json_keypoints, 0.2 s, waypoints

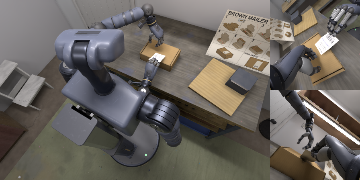R 440 1 927, 92 13 -37, 37 6 93, 0, tips 15 39 124, 21 49 125, 4 50 126, -12 47 122, -27 49 109. L 572 60 932, -7 21 -98, 5 98 21, 33, tips 15 -23 125, 21 -71 126, 4 -71 126, -13 -71 122, -27 -73 109. Base. Camera -80 -258 1722, 32 29 -90, 49 -86 -11
{"right": {"points": [330.0, -15.0, 971.6, 436.6, 0.0, 917.7, 444.0, 1.1, 936.3], "thumb": [14.8, 38.6, 124.2], "index": [21.2, 49.2, 125.3], "middle": [4.2, 50.2, 125.6], "ring": [-12.3, 46.9, 121.7], "little": [-27.3, 49.2, 109.3]}, "left": {"points": [580.4, 34.4, 1048.7, 573.4, 85.4, 937.1, 570.8, 34.0, 926.2], "thumb": [15.3, -23.2, 124.9], "index": [21.0, -70.7, 125.6], "middle": [4.2, -70.9, 125.6], "ring": [-12.8, -70.9, 121.6], "little": [-27.2, -73.0, 109.2]}, "base": [0.0, 0.0, 0.000]}

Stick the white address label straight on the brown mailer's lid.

{"right": {"points": [335.5, -14.1, 980.2, 442.1, 1.0, 926.3, 449.4, 2.1, 944.9], "thumb": [15.9, 50.0, 120.5], "index": [20.3, 42.3, 123.0], "middle": [4.4, 47.5, 123.9], "ring": [-12.3, 46.8, 121.6], "little": [-27.4, 49.1, 109.3]}, "left": {"points": [589.3, 49.1, 1050.6, 582.3, 100.2, 939.1, 579.7, 48.6, 928.1], "thumb": [15.4, -23.3, 124.9], "index": [21.1, -71.2, 126.0], "middle": [4.2, -71.0, 125.6], "ring": [-12.8, -71.0, 121.6], "little": [-27.3, -72.9, 109.2]}}
